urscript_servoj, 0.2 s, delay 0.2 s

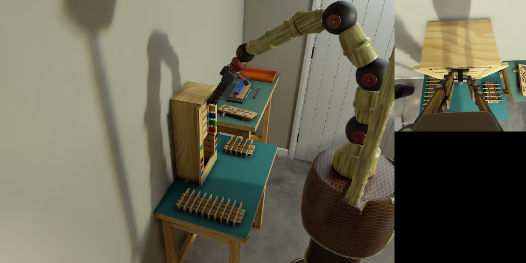R joints 1 5 26 93 19 28 -33, 702 36 491, 47 15 -87, 29 -96 -1, 35. Torso joints 356. Base. Camera -131 1192 1268, 53 -64 -56, -78 -62 -3
servoj([0.0130, 0.0920, 0.4594, 1.6283, 0.3380, 0.4911, -0.5679])
rq_move(188)
set_torso([0.356])
set_base([0.000, 0.000, 0.0000])

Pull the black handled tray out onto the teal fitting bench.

servoj([0.0106, 0.1014, 0.4672, 1.6240, 0.3480, 0.4748, -0.5769])
rq_move(255)
